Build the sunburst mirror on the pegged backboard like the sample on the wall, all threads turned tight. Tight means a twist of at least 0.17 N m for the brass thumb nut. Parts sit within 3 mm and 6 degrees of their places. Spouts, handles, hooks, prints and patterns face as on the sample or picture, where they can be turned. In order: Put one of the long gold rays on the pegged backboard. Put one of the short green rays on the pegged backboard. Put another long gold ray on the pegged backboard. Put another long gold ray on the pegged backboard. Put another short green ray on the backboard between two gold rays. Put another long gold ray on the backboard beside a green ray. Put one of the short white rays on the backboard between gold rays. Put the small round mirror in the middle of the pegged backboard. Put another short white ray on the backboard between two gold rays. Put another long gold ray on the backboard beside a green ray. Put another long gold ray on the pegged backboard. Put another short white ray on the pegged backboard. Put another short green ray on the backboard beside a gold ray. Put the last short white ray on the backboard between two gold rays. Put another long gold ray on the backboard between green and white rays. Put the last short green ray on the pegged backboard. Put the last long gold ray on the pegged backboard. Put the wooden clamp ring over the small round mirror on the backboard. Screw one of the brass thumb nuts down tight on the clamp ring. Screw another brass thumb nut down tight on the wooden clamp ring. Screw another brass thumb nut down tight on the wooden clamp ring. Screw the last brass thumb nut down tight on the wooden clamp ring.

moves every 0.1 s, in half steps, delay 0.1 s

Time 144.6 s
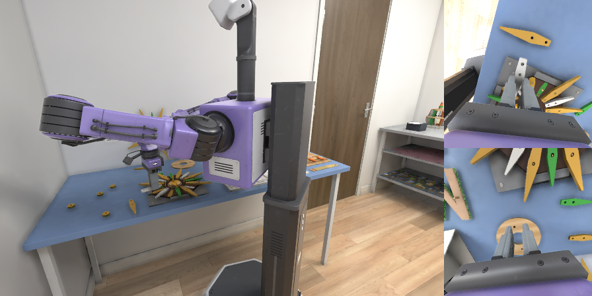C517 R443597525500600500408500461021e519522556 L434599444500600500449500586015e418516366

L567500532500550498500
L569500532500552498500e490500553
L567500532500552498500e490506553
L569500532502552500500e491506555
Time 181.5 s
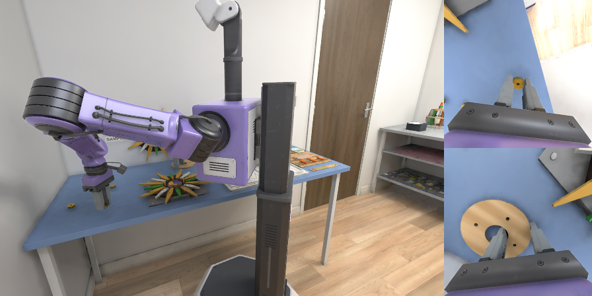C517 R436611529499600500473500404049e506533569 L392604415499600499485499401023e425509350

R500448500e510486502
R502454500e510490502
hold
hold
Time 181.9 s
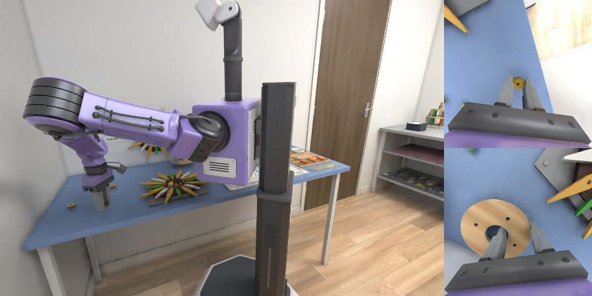C517 R436605530499600500473500404049e508531569 L392604415499600499485499401023e425509350

hold
hold
R499484496
R501470488500502500500
R503466453
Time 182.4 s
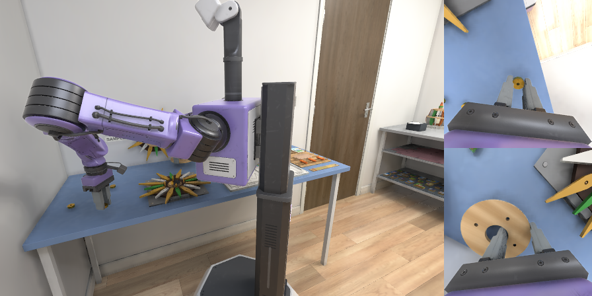C517 R436603529500600500473500404049e508530569 L392604415499600499485499401023e425509350

R505474417502504500500
R505486382500504500500e432484474
R505494364500506500500e419486467
R506498358500506500500e411488459
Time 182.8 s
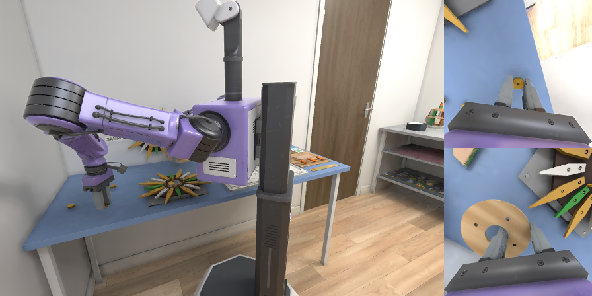C517 R436599513499600500470500405049e499527566 L392604415499600499485499401023e425509350

R508500356500506500500e403486447
R508498356500506500500e401486438
R507500356498506500500e403484430
R507500356498506500500e404484418
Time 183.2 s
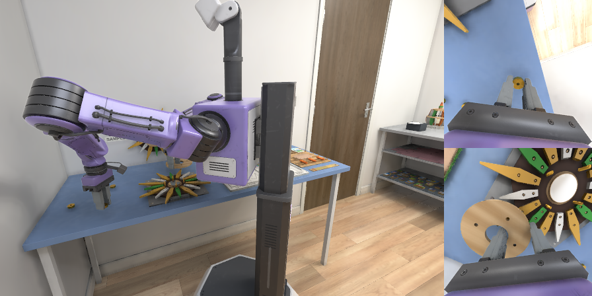C517 R438599490500600501467501406049e484525557 L392604415499600499485499401023e425509350

R506500358498506500500e409486413
R508498360500506500500e413488404
R506500368e423492404
R505508399500504502500
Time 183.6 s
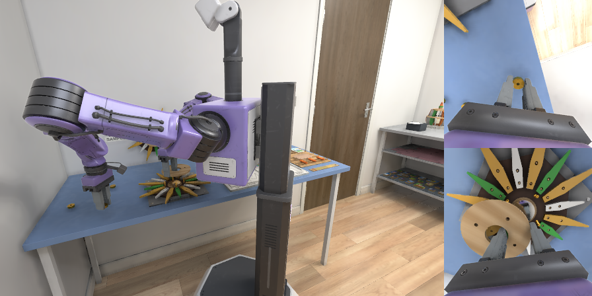C517 R438599468500600501464501407049e469522542 L392604415499600499485499401023e425509350

R503518435
R501518469
R500512490498500500500
hold
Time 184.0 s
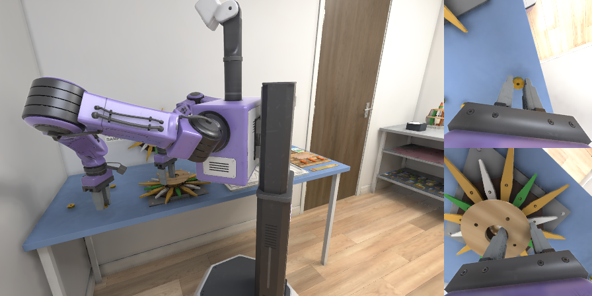C517 R439602459499600501462500407049e464523535 L392604415499600499485499401023e425509350

hold
R500500500
hold
hold
R500500500
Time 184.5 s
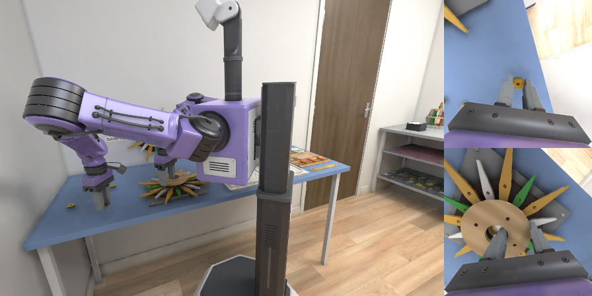C517 R439602459500600500463500407049e464523535 L392604415499600499485499401023e425509350

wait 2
R500504500
R500508502
R500512502
R500512502
R500514500
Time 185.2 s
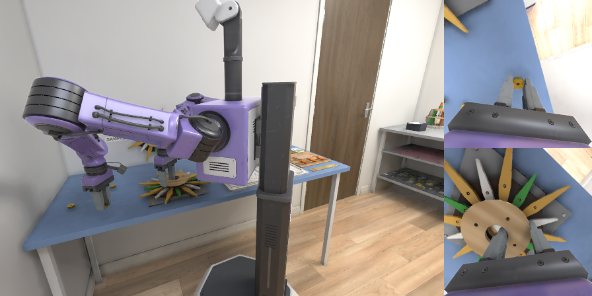C517 R439604459500600500463500407049e464524535 L392604415499600499485499401023e425509350

R502518500
R502520500e497518497
R502520500
hold
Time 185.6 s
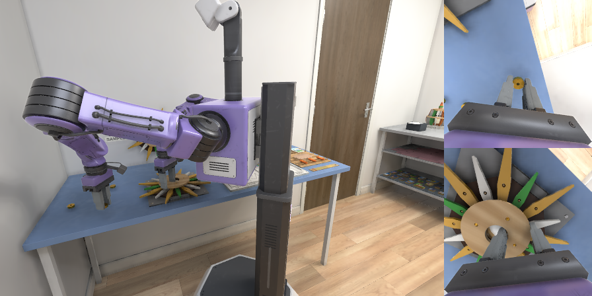C517 R439606459500600500463500407049e464526535 L392604415499600499485499401023e425509350

R500506500
hold
hold
R500502500500500500510 L503484503500496500500
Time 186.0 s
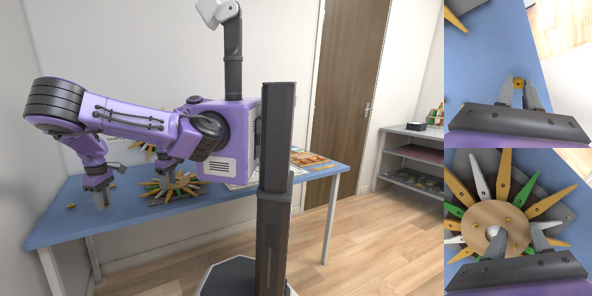C517 R439607459500600500463500407049e464527535 L392604415499600499485499401023e425509350

R500500500500500500508 L510472509500490500500
R500484500 L536468529500480500500
R503466507 L568478553500472498500e499468531
R508452539 L594490575500464498500e494462552
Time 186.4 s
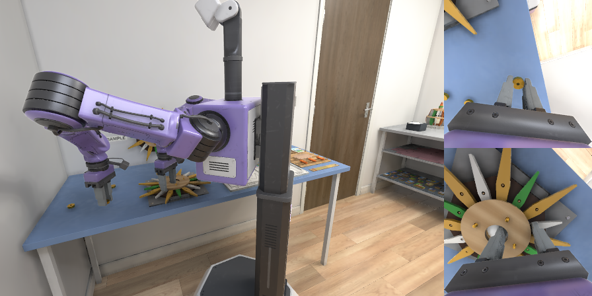C517 R439605459500600500463500407057e464526535 L398600420500600499497499400023e426505352

R514450575500500500537 L606496584500460500500e491460568
R522464612e575484595 L611498587500460500500e493454585
R525478633e595494606 L615498590500460500500e495454593
R528490644e609506607 L615500590500458498500e499454602
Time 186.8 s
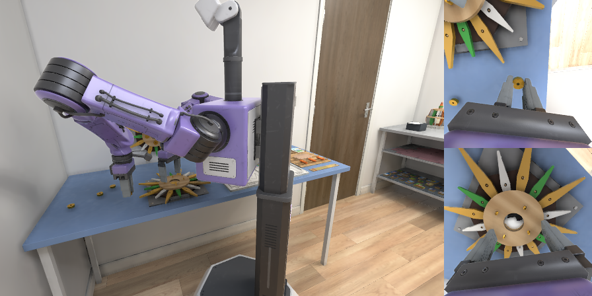C517 R441599474499600500463500407094e474522548 L413599433499600499516499401023e425498364

R528494648e620510602 L613500590502458498500e505458610
R529496650e629514591 L613500588502458498500e512460616
R529496650e636518578 L613500588502458498500e522462620
R529496648e639520565 L612500585500460498500e529468622
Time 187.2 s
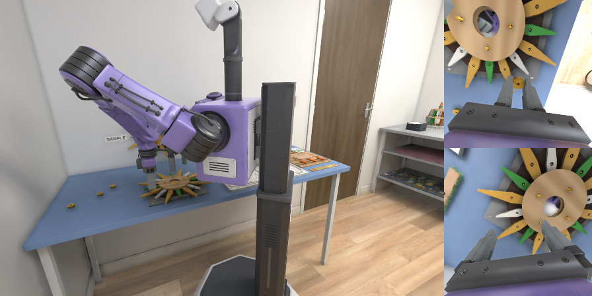C517 R446598497499600500463499407094e495524564 L431599447500600499539500408023e426491383

R529496650e640524551 L604500581500462498500e542466621
R529498648e639524538 L580506564500474500500e543474600
R529496650e633526527 L554512543502484500500e538480576
R528496646 L528512523e527488545
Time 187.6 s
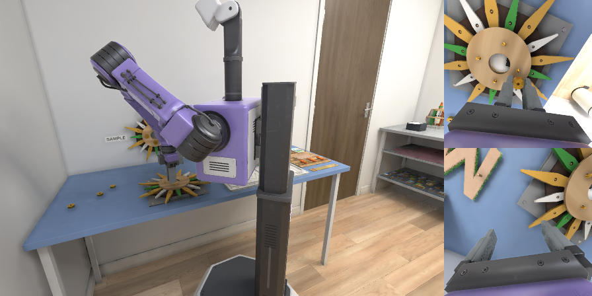C517 R451597524499600499463499407094e517528571 L446601458499600499554499416023e433486401

R527496640 L510508510e520490527
R523498616 Le517490516
R517500588
R511500552 L500500500
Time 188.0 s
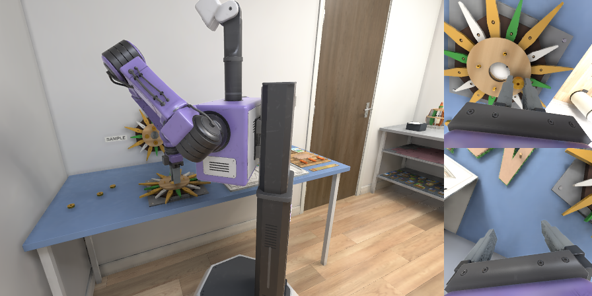C517 R454597541499600500463499407094e532532572 L447601459500600500555500416023e436484404

R504500526
hold
hold
hold
L500502500
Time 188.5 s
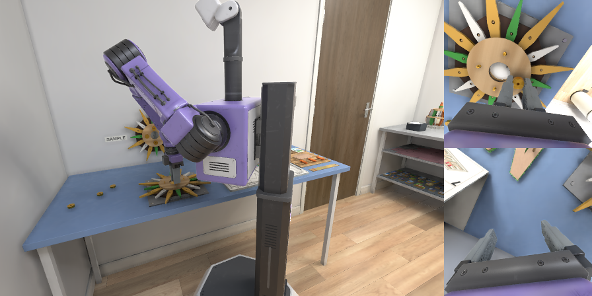C517 R455597544500600500463500407094e534532571 L447602459500600500555500416023e436484404

L498506498
L498508498
L498510500
L500508500
L500508500
